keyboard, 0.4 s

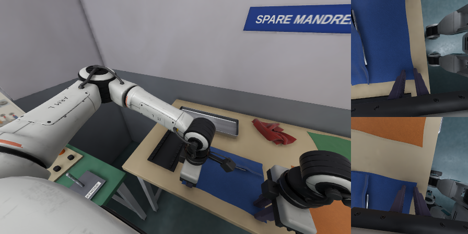R 266 466 94, 0 100 0, -39 0 -92, 24. L 58 467 187, 0 100 0, -39 0 -92, 24. Base. Head 25 40. Camera 1331, 0 64 77, 100 0 0

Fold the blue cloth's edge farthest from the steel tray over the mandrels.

R> f4 L> f4
